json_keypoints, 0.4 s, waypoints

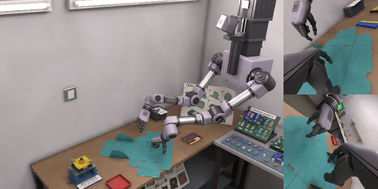R 692 -151 123, 40 -11 -91, 43 90 8, 17, tips 15 24 124, 22 69 125, 5 43 74, -11 40 66, -27 38 59. L 621 19 44, 0 0 -100, -37 93 0, 45, tips 15 -6 122, 24 -87 123, 5 -44 75, -11 -40 67, -27 -37 59. Base. Camera 1307 1398 1119, -34 -85 -40, -93 36 2
{"right": {"points": [644.1, -137.4, 231.8, 683.9, -167.5, 121.1, 699.8, -134.1, 124.0], "thumb": [14.8, 24.2, 124.0], "index": [22.5, 69.3, 125.3], "middle": [5.0, 43.3, 74.0], "ring": [-11.3, 40.0, 66.2], "little": [-27.0, 37.6, 59.5]}, "left": {"points": [621.0, 19.1, 164.2, 609.0, 49.4, 44.3, 632.9, -10.6, 44.2], "thumb": [14.8, -5.8, 121.6], "index": [24.3, -87.3, 122.6], "middle": [5.0, -43.7, 74.6], "ring": [-11.3, -40.1, 66.6], "little": [-27.0, -37.2, 59.3]}, "base": [0.0, 0.0, 0.000]}

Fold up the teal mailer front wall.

{"right": {"points": [675.4, -158.8, 182.4, 728.8, -209.3, 85.8, 747.2, -176.9, 86.2], "thumb": [14.9, 24.1, 124.0], "index": [22.4, 69.5, 125.3], "middle": [5.0, 43.3, 74.5], "ring": [-11.3, 40.3, 65.8], "little": [-27.0, 37.5, 59.5]}, "left": {"points": [620.0, 17.6, 159.3, 607.9, 49.0, 39.6, 631.9, -11.1, 39.0], "thumb": [14.9, -5.6, 121.3], "index": [23.8, -87.3, 122.6], "middle": [5.0, -43.7, 74.0], "ring": [-11.3, -40.8, 66.1], "little": [-26.9, -37.3, 59.2]}, "base": [-0.2, -0.2, 0.000]}
